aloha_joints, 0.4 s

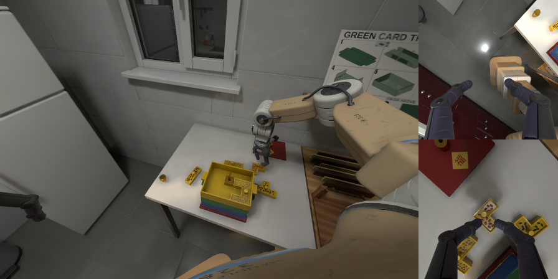R joints 88 45 -123 75 -63 -4 -54, 405 -478 887, 0 -22 -98, -100 6 -1, 21, tips 0 -19 146, 0 18 146. L joints 130 38 -108 116 -83 31 -104, 341 264 1165, 0 0 -100, 0 -100 0, 59, tips 0 38 146, 0 -38 146. Torso joints 605. Base. Head -26 43. Camera 92 -37 1479, 66 -32 -68, -44 -90 0
[2.263, 0.658, -1.877, 2.030, -1.455, 0.534, -1.822, 0.47, 0.000, 0.038, 0.146, 0.000, -0.038, 0.146, 1.537, 0.785, -2.143, 1.314, -1.099, -0.072, -0.939, 0.17, 0.000, -0.019, 0.146, 0.000, 0.018, 0.146, 0.605, 0.000, 0.000, 0.000, -0.450, 0.750]

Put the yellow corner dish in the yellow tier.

[2.264, 0.658, -1.877, 2.031, -1.456, 0.535, -1.821, 0.47, 0.000, 0.039, 0.146, 0.000, -0.038, 0.147, 1.471, 0.743, -2.141, 1.162, -1.045, -0.025, -1.058, 0.17, 0.000, -0.019, 0.146, 0.000, 0.018, 0.146, 0.605, 0.000, 0.000, -0.001, -0.450, 0.751]
